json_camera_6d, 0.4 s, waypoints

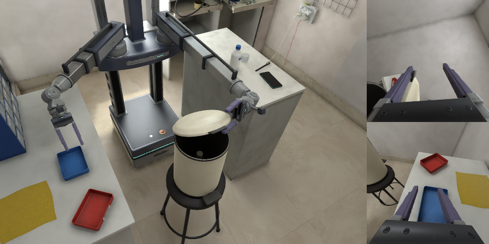R -469 101 1106, 41 91 2, -83 38 -40, 52. L 161 -4 957, -57 38 -73, 5 -87 -49, 80. Camera 1028, 4 -68 -73
{"right": {"position": [-0.469, 0.101, 1.106], "rotation": [0.371, -0.148, -0.917, -0.832, 0.385, -0.399], "gripper": 0.052}, "left": {"position": [0.161, -0.004, 0.957], "rotation": [0.823, 0.313, -0.474, 0.047, -0.868, -0.494], "gripper": 0.080}}

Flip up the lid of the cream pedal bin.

{"right": {"position": [-0.470, 0.101, 1.106], "rotation": [0.372, -0.147, -0.917, -0.832, 0.385, -0.399], "gripper": 0.052}, "left": {"position": [0.152, -0.085, 0.947], "rotation": [0.759, 0.467, -0.455, 0.337, -0.878, -0.340], "gripper": 0.080}}
